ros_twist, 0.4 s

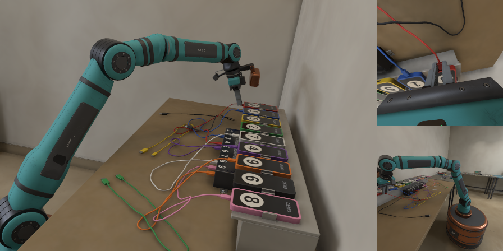R 834 502 118, 34 -9 -94, 26 97 0, 11. Camera 494 -808 513, 8 92 -37, 99 -5 10

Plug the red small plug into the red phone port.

twist: {linear: {x: -0.004, y: 0.002, z: 0.000}, angular: {x: 0.00, y: 0.00, z: 0.00}}
gripper: {position: 0.000}
